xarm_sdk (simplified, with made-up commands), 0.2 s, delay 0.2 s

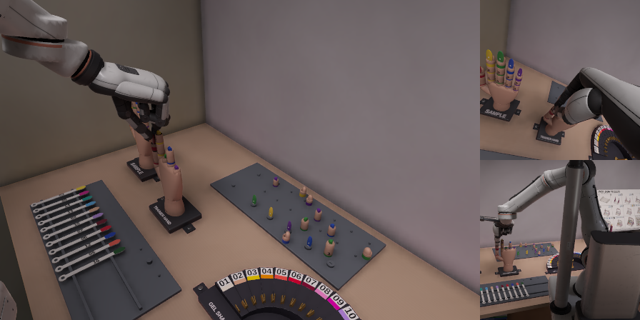R 448 458 209, 12 12 -99, 99 11 13, 0, tips 21 58 176, 23 75 179, 9 64 89, -14 61 79, -31 59 72. Base. Camera 372 -213 548, 34 77 -54, 92 -40 2
arm.set_servo_cartesian([447.8, 457.7, 209.3, 172.3, -5.9, 97.1])
arm.set_gripper_position(0)
arm.move_thumb(21.4, 58.0, 175.7)
arm.move_index(23.3, 74.8, 178.6)
arm.move_middle(8.9, 63.9, 88.9)
arm.move_ring(-14.0, 60.9, 79.3)
arm.move_little(-30.9, 59.2, 71.8)
base.move(0.0, 0.0, 0.0)

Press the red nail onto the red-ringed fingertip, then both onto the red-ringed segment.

arm.set_servo_cartesian([447.4, 455.9, 194.0, 172.6, -5.6, 96.9])
arm.move_thumb(22.8, 70.4, 171.6)
arm.move_index(25.8, 59.9, 173.3)
arm.move_middle(8.9, 63.9, 88.8)
arm.move_ring(-14.2, 61.2, 78.9)
arm.move_little(-30.3, 59.2, 71.9)
base.move(0.0, -0.1, 0.0)
